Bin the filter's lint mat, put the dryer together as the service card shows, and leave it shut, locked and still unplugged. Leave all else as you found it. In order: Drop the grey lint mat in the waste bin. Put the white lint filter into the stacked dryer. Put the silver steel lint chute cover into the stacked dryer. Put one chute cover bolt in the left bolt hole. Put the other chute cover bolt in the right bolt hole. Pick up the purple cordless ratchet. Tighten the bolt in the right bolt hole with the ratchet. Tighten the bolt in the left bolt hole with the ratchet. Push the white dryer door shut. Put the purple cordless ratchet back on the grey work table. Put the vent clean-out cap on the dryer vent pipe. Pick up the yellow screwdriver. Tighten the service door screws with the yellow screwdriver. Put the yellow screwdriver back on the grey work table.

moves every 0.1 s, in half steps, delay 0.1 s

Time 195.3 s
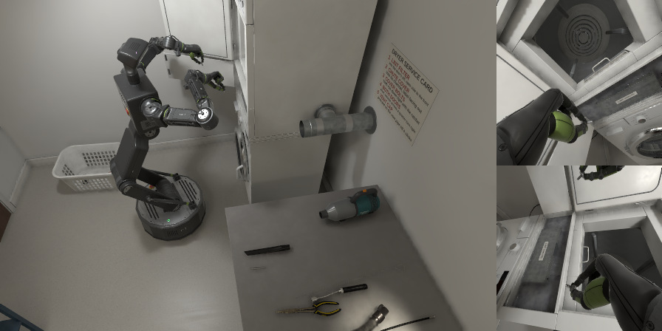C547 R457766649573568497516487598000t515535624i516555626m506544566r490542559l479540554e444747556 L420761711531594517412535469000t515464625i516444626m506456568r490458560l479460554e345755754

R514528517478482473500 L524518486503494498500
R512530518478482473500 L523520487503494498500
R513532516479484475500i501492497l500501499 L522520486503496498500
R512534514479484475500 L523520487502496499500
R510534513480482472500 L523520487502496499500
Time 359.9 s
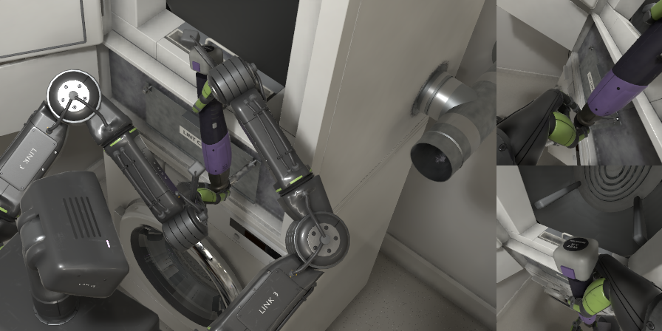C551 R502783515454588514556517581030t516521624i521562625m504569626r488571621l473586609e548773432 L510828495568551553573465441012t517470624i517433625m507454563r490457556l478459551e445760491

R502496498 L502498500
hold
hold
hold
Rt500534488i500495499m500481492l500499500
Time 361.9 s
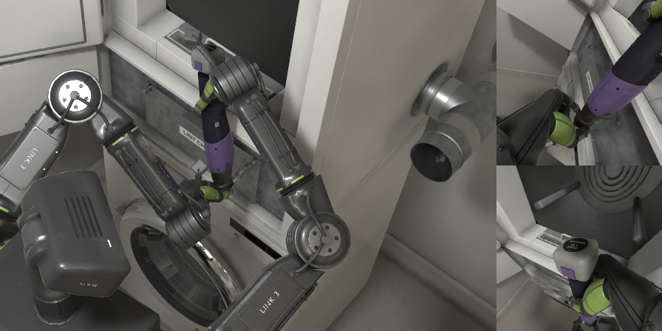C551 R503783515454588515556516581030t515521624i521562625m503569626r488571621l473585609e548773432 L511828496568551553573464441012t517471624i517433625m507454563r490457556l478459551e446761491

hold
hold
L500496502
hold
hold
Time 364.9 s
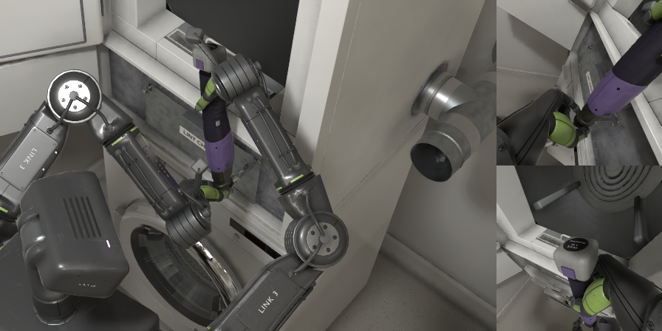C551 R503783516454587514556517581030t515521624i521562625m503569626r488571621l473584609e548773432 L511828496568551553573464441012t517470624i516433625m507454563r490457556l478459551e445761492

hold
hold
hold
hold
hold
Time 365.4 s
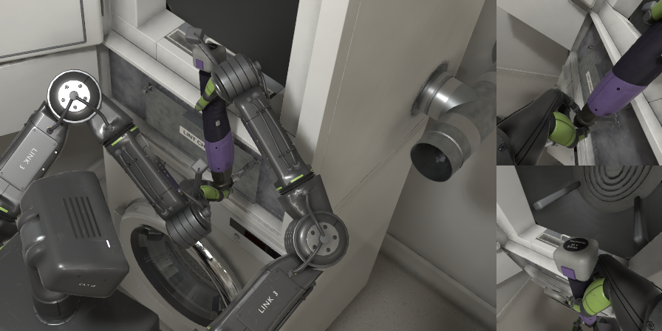C551 R503783516454587514556517581030t515521624i521562625m503569626r488571621l473584609e548773432 L511828496568551553573464441012t517470624i516433625m507454563r490457556l478459551e445761492

hold
hold
hold
hold
hold
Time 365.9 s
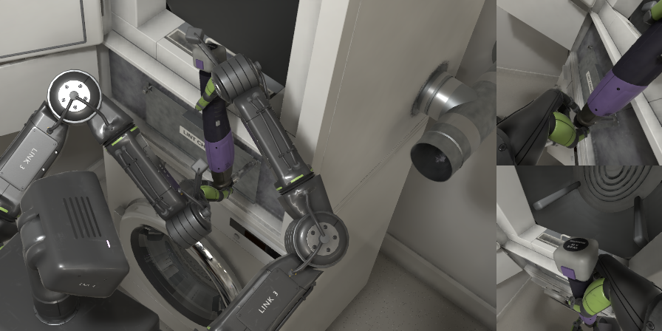C551 R503783516454587514556517581030t515521624i521563625m503569626r488571621l473584609e548773432 L511828496568551553573464441012t517470624i516433625m507454563r490457556l478459551e445761492

hold
Rt500530491i500497500m502483493r500494498l500499500
Rt499527492i500498500m502484494
Rt499525493m502485494r500495499
Rt499523494i500497499r500496499
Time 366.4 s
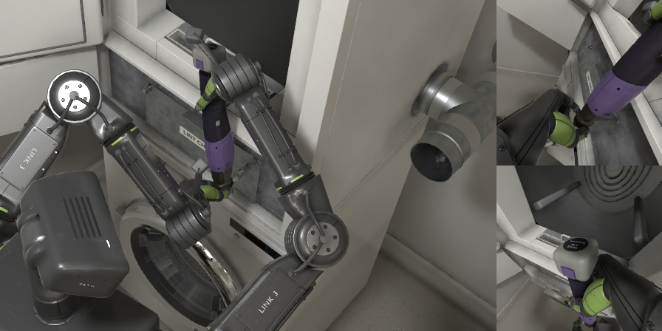C551 R503783516454587514556517581031t515521624i521564626m504569626r488571621l473583609e548773433 L511828496568551553573464441012t517470624i516433625m507454563r490457556l478459551e445761492

Rt499523494
Rt499522494i500498499m500486495
Rt499521495
hold
hold
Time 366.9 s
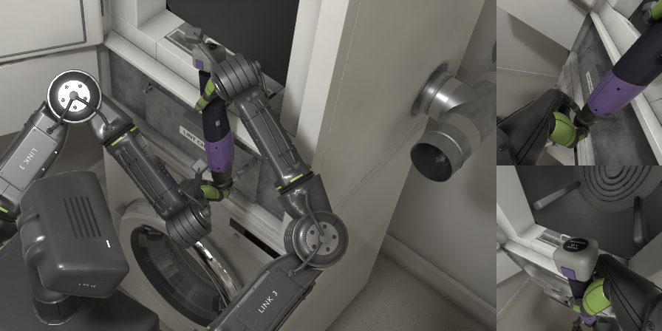C551 R503783516454588514556517581032t515520624i521564625m505569626r488571621l473583609e548773433 L511828496568551553573464441012t517470624i516433625m507454563r490457556l478459551e445761492

Rt499521495
hold
R499494496t499520495
R497494493 L499496496
R497494493 L499496494
R497494493
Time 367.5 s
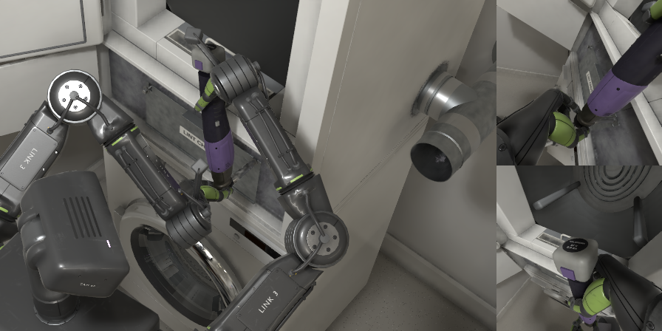C551 R503783516454588514556516581032t515520624i521564625m505569626r488571621l473583609e548773432 L511828496568551553573464441012t517471624i517433625m507454563r490457556l478459551e446761491

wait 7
L498496500
hold
L500496502
hold
R498494498
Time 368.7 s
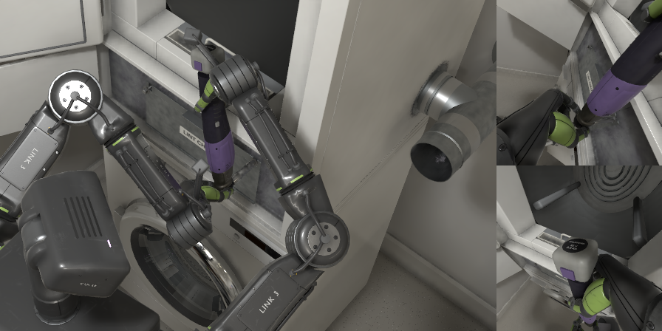C551 R503783516454588514556516581032t515520624i521564625m505569626r488571621l473583609e548773432 L511828496568551553573464441012t517471624i516433625m507454563r490457556l478459551e446761491

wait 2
Rt500524494m500485495
Rt502533489i500492498m500483493r500495499l500499500
Rt502535489m500482493r500494499
Rt502535488i499491498
Ri499494499m500481492l500499500
hold
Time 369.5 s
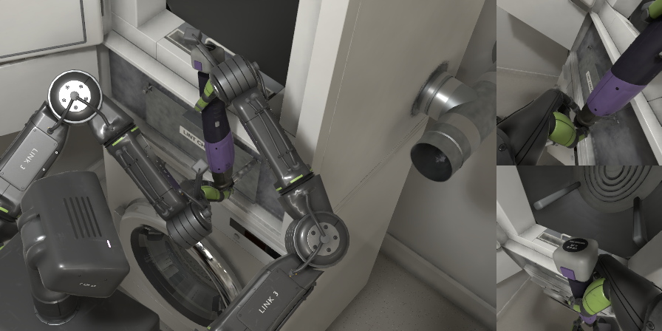C551 R503783516454588514556516581029t515521624i521562624m504569626r487571621l473582609e548773432 L511828496568551553572464441012t517471624i516433625m507454563r490457556l478459551e446761491

hold
hold
hold
hold
hold
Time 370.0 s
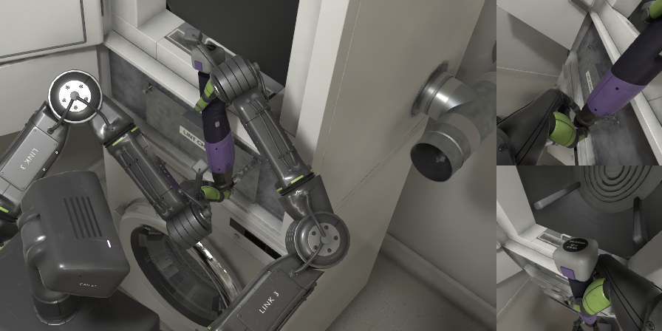C551 R503783516454588515556516581029t515521624i521562625m503569626r487571621l473581609e548773432 L511828496568551553572464441012t517471624i516433625m507454563r490457556l478459551e446761491

hold
hold
hold
hold
hold
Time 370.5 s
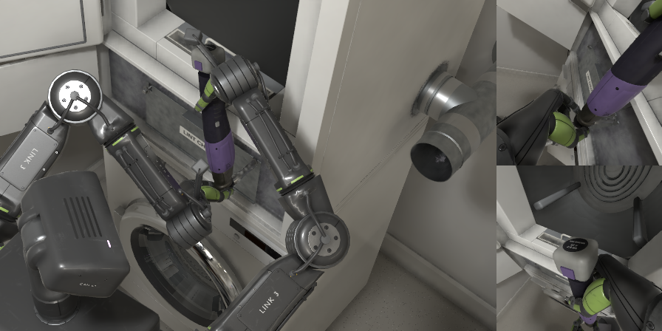C551 R503783516454588515556516581029t515521624i521562625m503569626r487571621l473581609e548773432 L511828496568551553572464441012t517471624i516433625m507454563r490457556l478459551e446761491

hold
hold
hold
hold
hold
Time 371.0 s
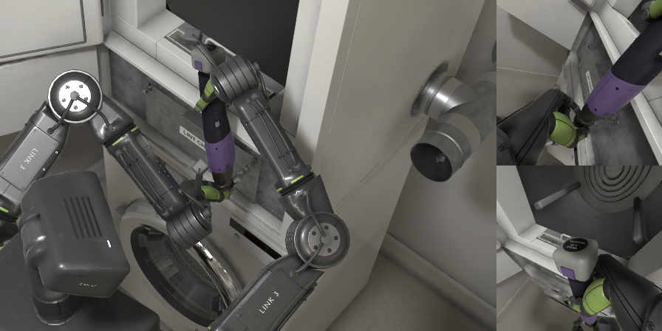C551 R503783516454588515556516581029t515521624i521562625m503569626r487571621l473581609e548773432 L511828496568551553572464441012t517471624i516433625m507454563r490457556l478459551e446761491

hold
hold
hold
Rt501534488i500495498m502480492r501493498l500499500
hold
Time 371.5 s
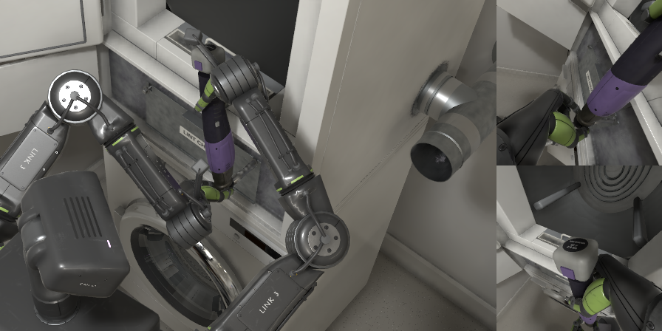C551 R503783516454588515556516581029t515521624i521562625m503569626r487571621l473581609e548773432 L511828496568551553572464441012t517471624i516433625m507454563r490457556l478459551e446761491

hold
L498498502
L497498504
hold
L498496502
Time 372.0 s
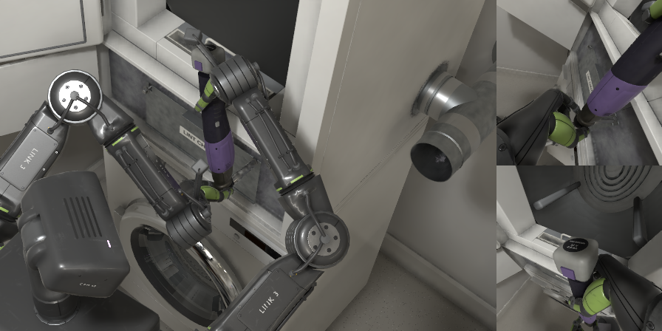C551 R503783516454588514556516581029t515521624i521562624m505569626r488571621l472581609e548773432 L511828496568551553572464441012t517471624i516433625m507454563r490457556l478459551e445761492

hold
hold
hold
hold
hold
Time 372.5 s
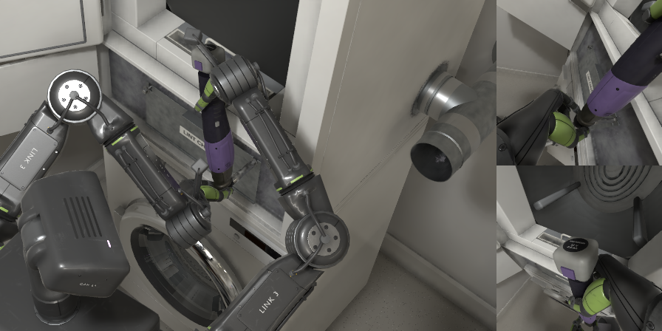C551 R503783516454588514556516581029t515521624i521562624m505569626r488571621l472581609e548773432 L511828496568551553572464441012t517471624i516433625m507454563r490457556l478459551e445761492

hold
hold
hold
hold
hold
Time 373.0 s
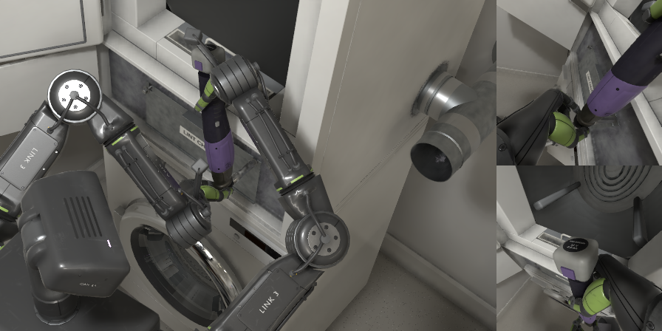C551 R503783516454588514556516581029t515521624i521562624m505569626r488571621l472581609e548773432 L511828496568551553572464441012t517471624i516433625m507454563r490457556l478459551e445761492

Ri500496499m500480491l500499500
hold
hold
hold
L500496502
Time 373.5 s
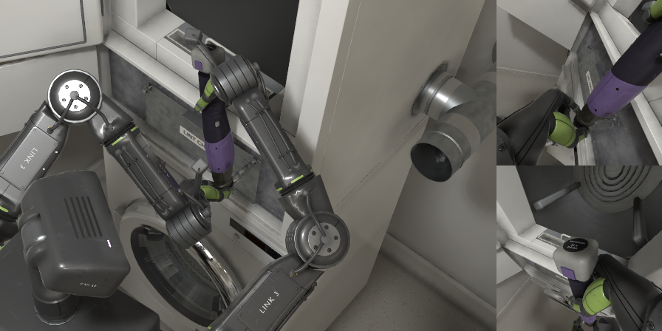C551 R503783516454588515556516581029t515521624i521562624m504569626r488571621l472580609e548773432 L511828496568551553572464441012t517471624i516433625m507454563r490457556l478459551e445761492

hold
L498496500
hold
hold
L500498502
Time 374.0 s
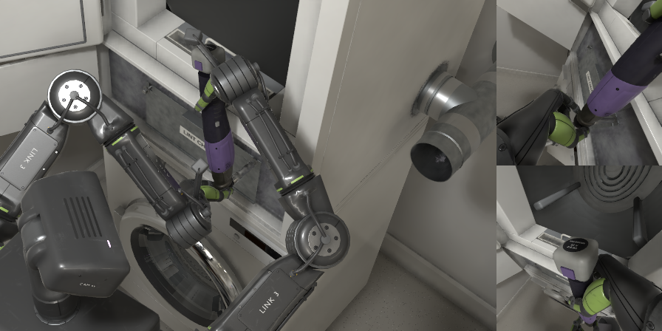C551 R503783516454588515556516581029t515521624i521562624m504569626r488571621l472580609e548773432 L511828496568551553572464441012t517471624i516433625m507454563r490457556l478459551e445761492

hold
L498496500
hold
L500496502
hold
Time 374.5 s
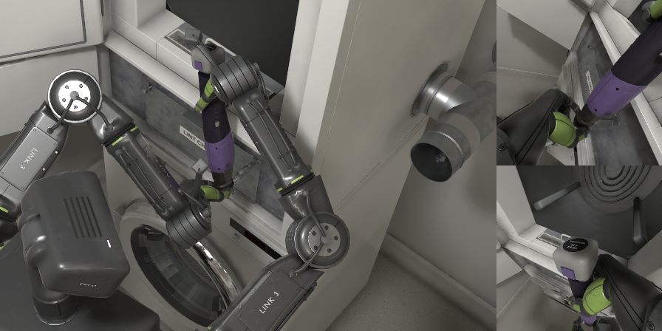C551 R503783516454588515556516581029t515521624i521562624m504569626r488571621l472580609e548773432 L511828496568551553572464441012t517471624i516433625m507454563r490457556l478459551e445761492

hold
hold
hold
hold
hold
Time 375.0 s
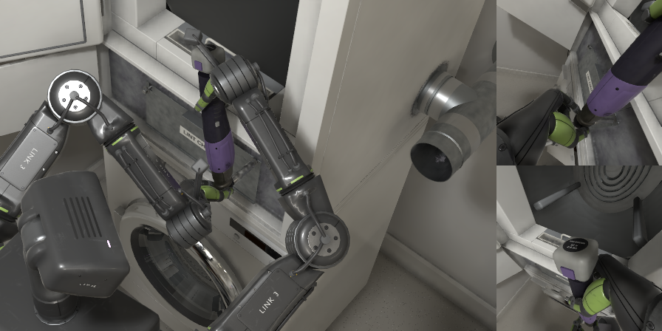C551 R503783516454588515556516581029t515521624i521562624m504569626r488571621l472580609e548773432 L511828496568551553572464441012t517471624i516433625m507454563r490457556l478459551e445761492

hold
hold
hold
hold
hold
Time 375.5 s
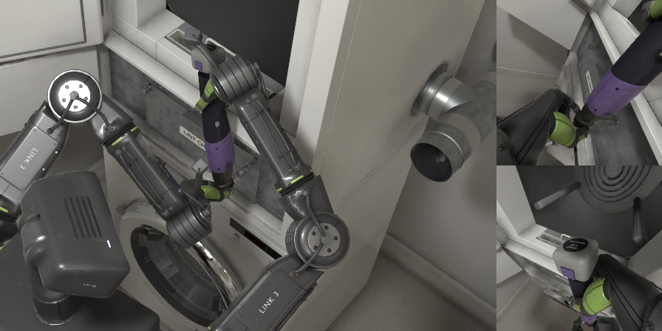C551 R503783516454588515556516581029t515521624i521562624m504569626r488571621l472580609e548773432 L511828496568551553572464441012t517471624i516433625m507454563r490457556l478459551e445761492

hold
hold
hold
hold
Rt500534488m501479491l500499500
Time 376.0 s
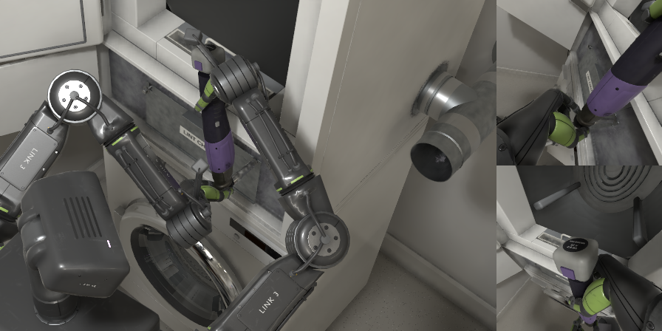C551 R503783516454588515556516581029t515521624i521562624m504569626r488571621l472580609e548773432 L511828496568551553572464441012t517471624i516433625m507454563r490457556l478459551e445761492

hold
hold
hold
L498498502
hold
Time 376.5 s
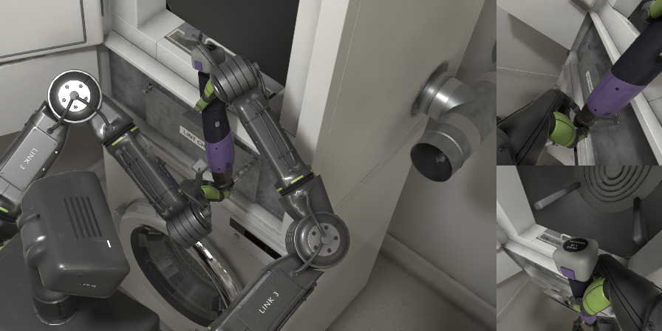C551 R503783516454588515556516581029t515521624i521562624m504569626r488571621l472579609e548773432 L511828496568551553572464441012t517471624i516433625m507454563r490457556l478459551e445761492

hold
hold
hold
hold
hold
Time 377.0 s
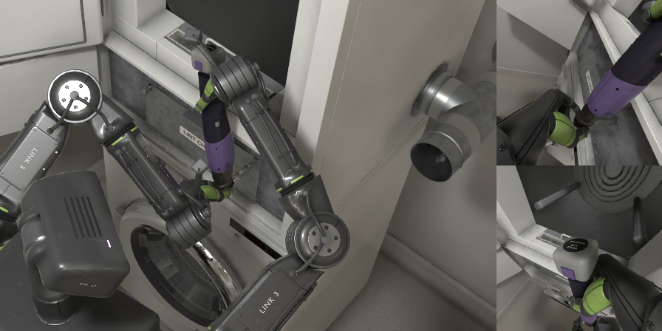C551 R503783516454588515556516581029t515521624i521562624m504569626r488571621l472579609e548773432 L511828496568551553572464441012t517471624i516434625m507454563r490457556l478459551e445761492

hold
hold
hold
hold
hold
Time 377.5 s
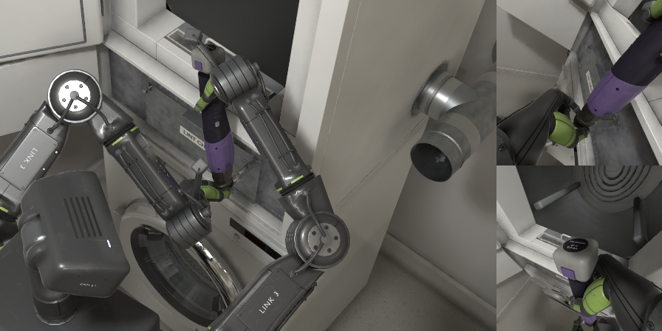C551 R503783516454588515556516581029t515521624i521562624m504569626r488571621l472579609e548773432 L511828496568551553572464441012t517471624i517434625m507454563r490457556l478459551e445761492

hold
hold
hold
hold
hold
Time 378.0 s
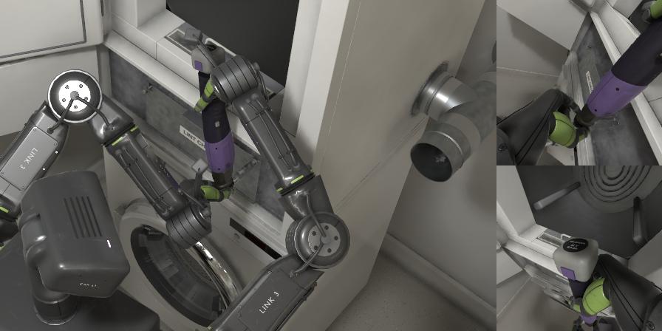C551 R503783516454588515556516581029t515521624i521562624m504569626r488571621l472579609e548773432 L511828496568551553572464441012t517471624i516434625m507454563r490457556l478459551e445761492

hold
hold
hold
hold
hold
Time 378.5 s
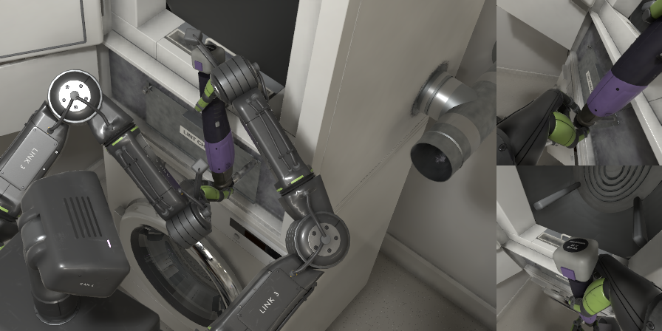C551 R503783516454588515556516581029t515521624i521562624m504569626r488571621l472579609e548773432 L511828496568551553572464441012t517471624i516434625m507454563r490457556l478459551e445761492

hold
hold
hold
hold
L500496502
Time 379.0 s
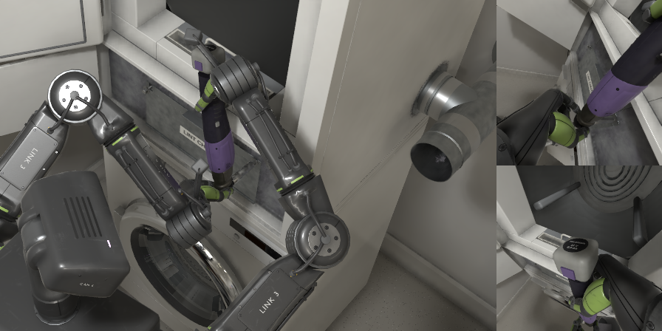C551 R503783516454588515556516581029t515521624i521562624m504569626r488571621l472579609e548773432 L511828496568551553572464441012t517471624i516434625m507454563r490457556l478459551e445761492

hold
L498496500
hold
hold
hold
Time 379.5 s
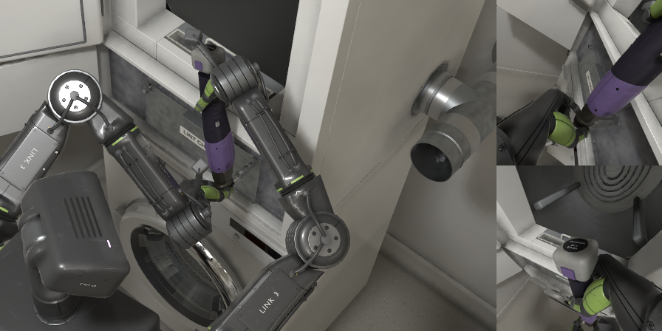C551 R503783516454588515556516581029t515521624i521562624m504569626r488571621l472579609e548773432 L511828496568551553572464441012t517471624i516434625m507454563r490457556l478459551e445761492

hold
hold
hold
L500496502
hold
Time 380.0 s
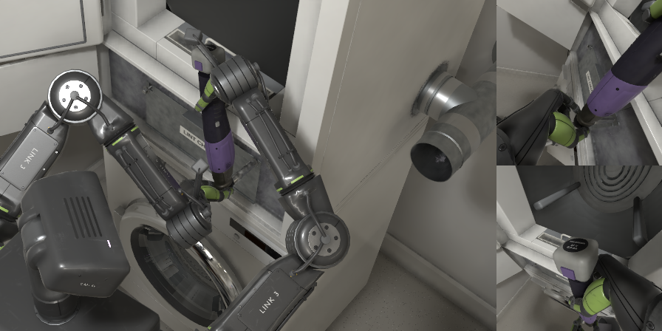C551 R503783516454588515556516581029t515521624i521562624m504569626r488571621l472579609e548773432 L511828496568551553572464441012t517471624i516434625m507454563r490457556l478459551e445761492

L498496502
hold
hold
hold
hold
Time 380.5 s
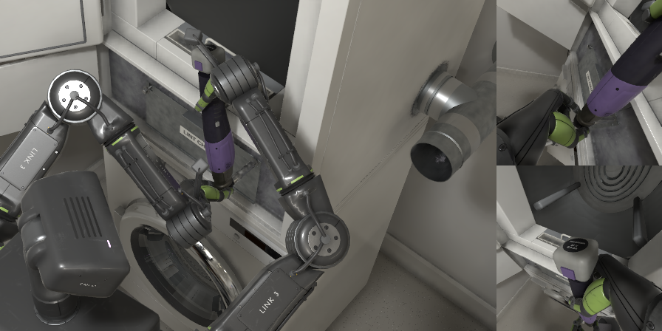C551 R503783516454588515556516581029t515521624i521562624m504569626r488571621l472579609e548773432 L511828496568551553572464441012t517471624i516434625m507454563r490457556l478459551e445761492

hold
Rt501534488i499495499r501494498l500499500
hold
hold
hold
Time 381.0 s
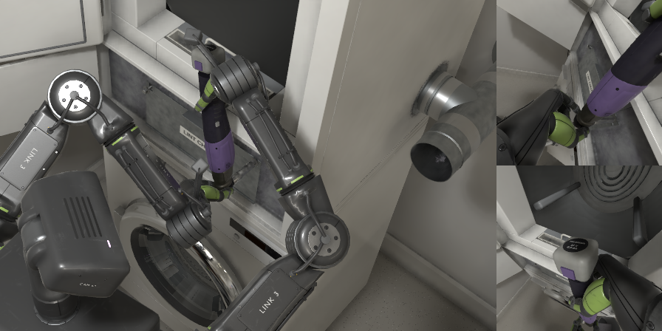C551 R503783516454588515556516581029t515521624i521562624m504569626r488571621l472578609e548773432 L511828496568551553572464441012t517471624i516434625m507454563r490457556l478459551e445761492

hold
hold
hold
hold
hold
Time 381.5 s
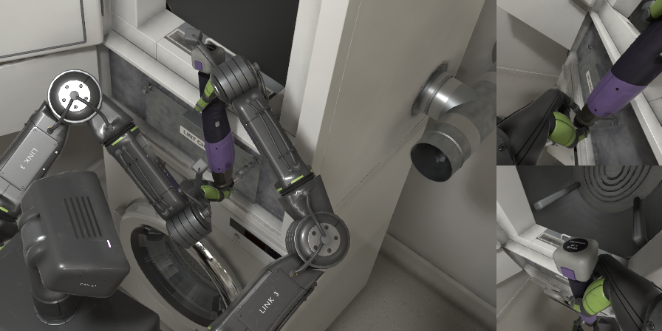C551 R503783516454588515556516581029t515521624i521562624m504569626r488571621l472578609e548773432 L511828496568551553572464441012t517471624i516434625m507454563r490457556l478459551e445761492

hold
hold
hold
hold
hold
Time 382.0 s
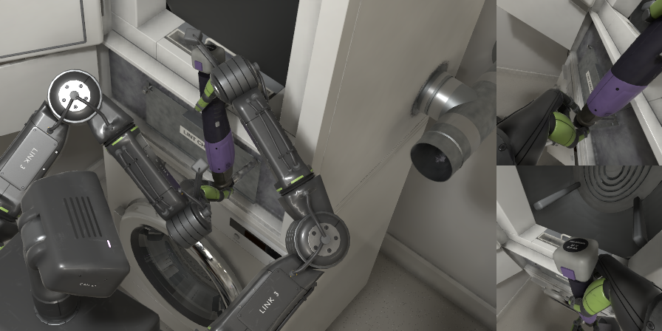C551 R503783516454588515556516581029t515521624i521562624m504569626r488571621l472578609e548773432 L511828496568551553572464441012t517471624i516434625m507454563r490457556l478459551e445761492

hold
hold
hold
hold
hold
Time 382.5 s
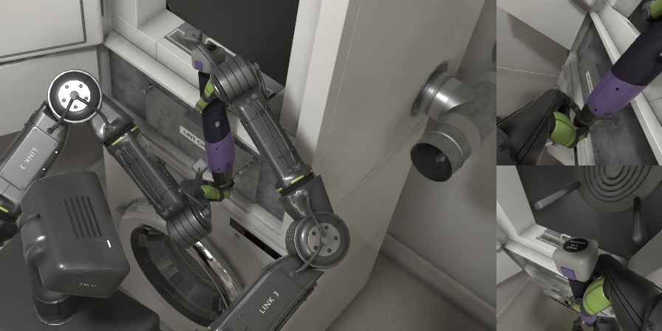C551 R503783516454588515556516581029t515521624i521562624m504569626r488571621l472578609e548773432 L511828496568551553572464441012t517471624i516434625m507454563r490457556l478459551e445761492

hold
hold
hold
hold
hold
